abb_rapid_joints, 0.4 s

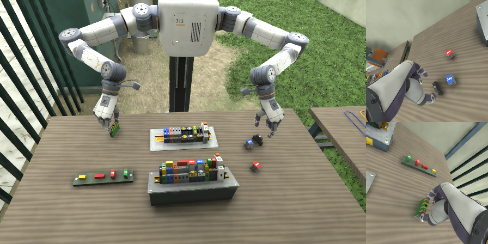R joints 62 67 -67 113 44 -77 71, 552 -355 58, 0 0 -100, 91 -40 0, 22, tips 15 20 124, 16 70 125, 6 44 72, -10 40 64, -21 40 57. L joints 83 48 -86 98 49 -81 80, 633 262 88, 1 0 -100, -90 -44 -1, 35, tips 15 -12 124, 15 -81 125, 7 -43 74, -10 -40 66, -22 -39 59. Torso joints 665. Base. Camera 1140 -158 693, -68 11 -72, 10 99 5
T_ROB_R: MoveAbsJ [61.5,67.4,-66.9,113.0,44.1,-77.1,71.1], vmax, fine, tool0;
T_ROB_R: g_MoveTo 21.7;
T_ROB_R: Set_thumb [15.3,20.2,124.2];
T_ROB_R: Set_index [15.7,70.2,125.0];
T_ROB_R: Set_middle [6.2,43.7,71.6];
T_ROB_R: Set_ring [-9.8,40.2,63.9];
T_ROB_R: Set_little [-21.3,39.5,57.4];
T_ROB_L: MoveAbsJ [83.3,47.7,-86.4,98.1,48.8,-81.1,79.6], vmax, fine, tool0;
T_ROB_L: g_MoveTo 35.1;
T_ROB_L: Set_thumb [14.9,-12.2,124.0];
T_ROB_L: Set_index [14.5,-81.2,124.8];
T_ROB_L: Set_middle [6.5,-43.4,73.8];
T_ROB_L: Set_ring [-9.6,-40.1,66.0];
T_ROB_L: Set_little [-21.6,-39.3,59.2];
Set_torso [664.6];
Set_base [0.0,0.0,0.0];

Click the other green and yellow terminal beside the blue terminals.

T_ROB_R: MoveAbsJ [66.4,58.0,-68.9,113.0,45.2,-80.1,67.6], vmax, fine, tool0;
T_ROB_R: g_MoveTo 7.2;
T_ROB_R: Set_thumb [16.3,34.2,121.7];
T_ROB_R: Set_index [17.1,55.8,122.0];
T_ROB_R: Set_middle [6.2,43.7,66.9];
T_ROB_R: Set_ring [-9.8,40.1,59.8];
T_ROB_R: Set_little [-20.4,39.5,54.7];
T_ROB_L: MoveAbsJ [83.2,47.7,-86.5,98.0,48.7,-81.0,79.7], vmax, fine, tool0;
T_ROB_L: g_MoveTo 35.0;
T_ROB_L: Set_thumb [14.9,-12.3,124.0];
T_ROB_L: Set_index [14.6,-81.3,124.8];
T_ROB_L: Set_middle [6.5,-43.2,73.4];
T_ROB_L: Set_ring [-9.7,-40.1,66.2];
T_ROB_L: Set_little [-21.4,-39.3,58.6];
Set_torso [666.1];
